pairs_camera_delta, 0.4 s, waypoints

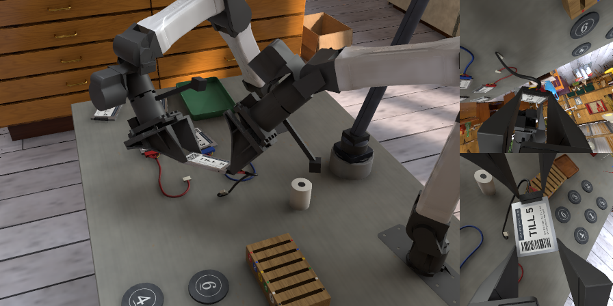R -80 0 931, 41 91 7, -32 21 -93, 69. L 19 26 897, -71 59 38, -33 21 -92, 45. Camera 1534, -1 -80 -61

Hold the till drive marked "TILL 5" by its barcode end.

R: position x=+0 y=+0 z=+1 rotation rx=-0.1 ry=+0.0 rz=+0.0 grip=-10 | L: position x=-1 y=-1 z=+0 rotation rx=+0.2 ry=+0.0 rz=+0.4 grip=+19
